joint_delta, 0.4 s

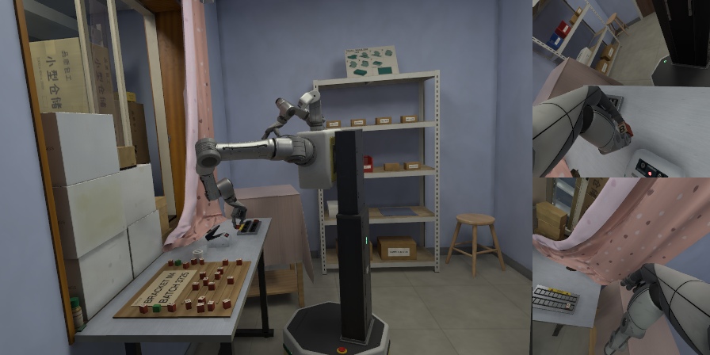R joints 88 90 -42 133 -84 93 -114, 407 -241 483, 0 0 -100, 100 0 0, 104, tips 9 -10 133, 25 112 135, 7 113 135, -11 113 131. L joints 81 62 -113 109 -66 28 103, 465 159 93, 20 9 -98, 35 92 16, 7, tips 16 -35 134, 17 -68 135, 7 -48 68, -11 -47 60. Torso joints 732. Base. Camera -474 1725 598, 43 -89 -14, -90 -42 -7

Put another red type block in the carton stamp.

R499501501500501499500500t500500500 L515309568367542607381493t501481494i503520493m500500500r500500500 B500500500
